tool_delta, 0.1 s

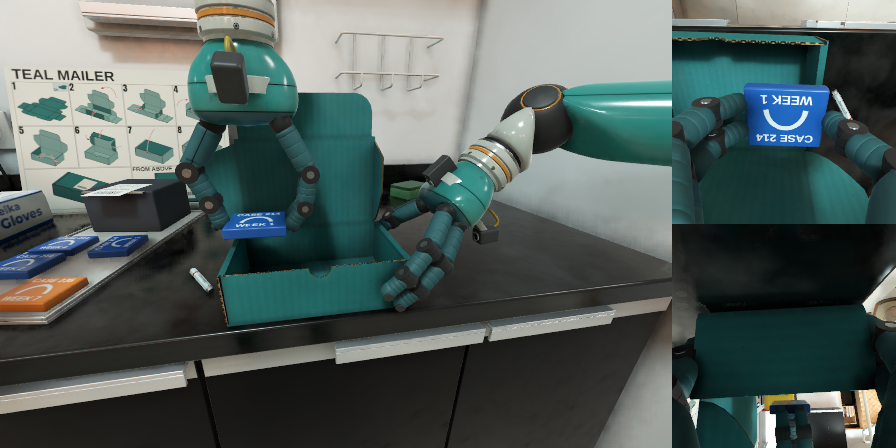R 54 153 289, -73 67 -13, 18 0 -98, 112, tips 0 -66 147, 12 61 148, -12 65 148. L -80 85 263, -1 100 4, -99 -1 -14, 55, tips 0 37 146, 12 -35 147, -12 -34 147. Base. Head -3 20. Camera 181, 0 34 94, 100 0 0

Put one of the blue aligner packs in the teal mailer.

R501500500500500500485t500523504i500476502m500483504 L501457513501500499485t500482497i500512499m500513498 B500500500
